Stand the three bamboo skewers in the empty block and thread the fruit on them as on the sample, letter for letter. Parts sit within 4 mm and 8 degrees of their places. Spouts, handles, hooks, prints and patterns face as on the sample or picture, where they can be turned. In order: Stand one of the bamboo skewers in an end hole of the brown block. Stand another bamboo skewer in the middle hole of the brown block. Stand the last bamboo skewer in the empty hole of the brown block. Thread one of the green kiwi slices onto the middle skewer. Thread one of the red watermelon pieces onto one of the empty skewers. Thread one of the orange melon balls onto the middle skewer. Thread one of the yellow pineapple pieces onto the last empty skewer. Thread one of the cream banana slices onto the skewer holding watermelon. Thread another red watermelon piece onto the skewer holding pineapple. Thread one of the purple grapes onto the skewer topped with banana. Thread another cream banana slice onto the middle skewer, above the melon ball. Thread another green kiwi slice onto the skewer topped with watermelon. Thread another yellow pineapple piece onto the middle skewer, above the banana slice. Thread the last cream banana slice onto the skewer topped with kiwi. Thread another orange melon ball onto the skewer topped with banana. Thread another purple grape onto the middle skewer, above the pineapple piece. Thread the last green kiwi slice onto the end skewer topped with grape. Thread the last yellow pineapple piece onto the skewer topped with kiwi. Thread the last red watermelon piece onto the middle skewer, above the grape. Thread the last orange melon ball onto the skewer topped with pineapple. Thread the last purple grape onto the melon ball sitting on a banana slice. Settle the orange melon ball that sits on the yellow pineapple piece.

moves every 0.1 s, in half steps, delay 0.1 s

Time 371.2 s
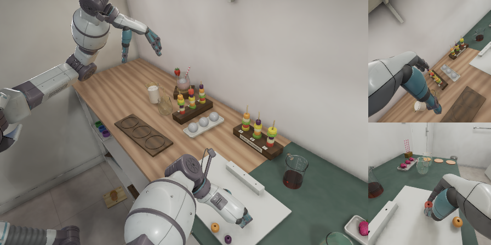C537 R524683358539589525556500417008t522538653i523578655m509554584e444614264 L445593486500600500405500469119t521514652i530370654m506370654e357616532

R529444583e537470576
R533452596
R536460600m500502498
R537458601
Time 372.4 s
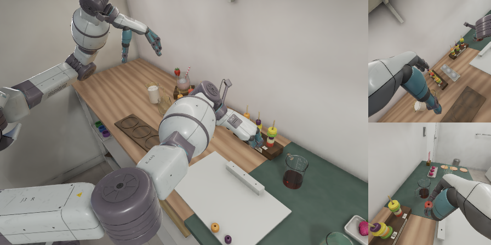C537 R544655414538589524555499416009t522538653i523578655m509556578e460603320 L445593486500600500405500469119t522514652i530370654m506370654e356616533

R535460597
R535460597
R531464584
R522472561
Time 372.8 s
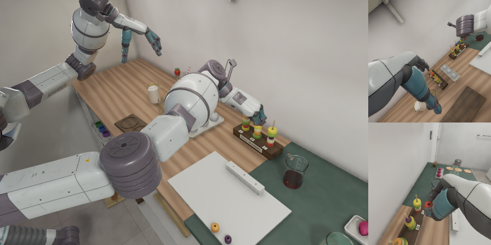C537 R551647434538589524555500416009t522538653i523578655m509556578e458600345 L445593486500600500405500469119t522514652i530370654m506370654e356616533

R514484534
R508494511
R504500500
hold
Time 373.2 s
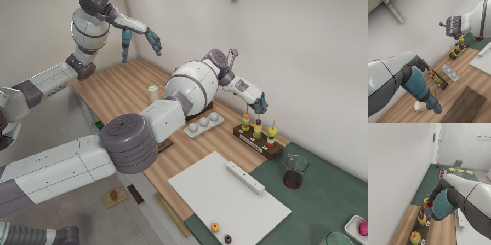C537 R554643443538589524555499416009t522538653i523578655m509556578e455599357 L445593486500600500405500469119t521514652i530370654m506370654e356616533

hold
R507504517501500498500
R514506534
R514508537501500498500
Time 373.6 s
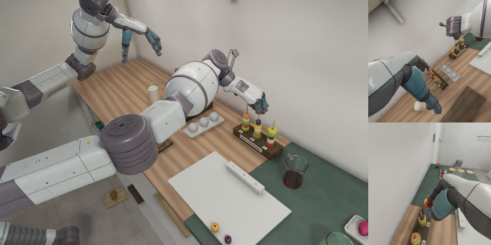C537 R555643444539589525555499416009t522538653i523578655m509556578e454599358 L445593485500600500405500469119t522514652i530370654m506370654e356616533

R509508525
R505510512
R501512503
R501514498
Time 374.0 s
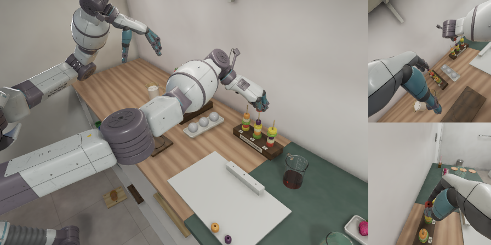C537 R557645450539589525555499416009t522538653i523578655m509556578e451601367 L445593486500600500405500469119t521514652i530370654m506370654e356616533

R501514498
R499514502
R497514501
hold
